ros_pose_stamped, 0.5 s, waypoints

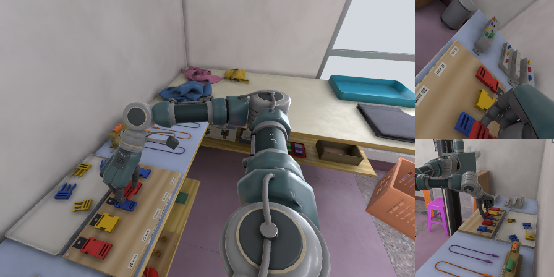R 430 -231 60, 18 4 -98, -15 99 2, 22, tips 15 19 124, 16 69 125, 7 45 63, -10 41 57, -22 41 51. Camera 92 -80 509, 36 -67 -65, -88 -47 0
pose: {position: {x: 0.4305, y: -0.2306, z: 0.0595}, orientation: {x: -0.072, y: 0.993, z: 0.015, w: 0.092}}
gripper: {position: 0.0224}
thumb: {thumb_x: 0.0148, thumb_y: 0.0194, thumb_z: 0.1242}
index: {index_x: 0.0159, index_y: 0.0691, index_z: 0.1252}
middle: {middle_x: 0.0067, middle_y: 0.0447, middle_z: 0.0630}
ring: {ring_x: -0.0101, ring_y: 0.0413, ring_z: 0.0569}
little: {little_x: -0.0216, little_y: 0.0410, little_z: 0.0512}

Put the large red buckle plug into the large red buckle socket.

pose: {position: {x: 0.3835, y: -0.2783, z: 0.0377}, orientation: {x: -0.113, y: 0.990, z: 0.018, w: 0.088}}
gripper: {position: 0.0075}
thumb: {thumb_x: 0.0158, thumb_y: 0.0314, thumb_z: 0.1222}
index: {index_x: 0.0173, index_y: 0.0570, index_z: 0.1221}
middle: {middle_x: 0.0067, middle_y: 0.0449, middle_z: 0.0627}
ring: {ring_x: -0.0104, ring_y: 0.0436, ring_z: 0.0555}
little: {little_x: -0.0213, little_y: 0.0410, little_z: 0.0509}
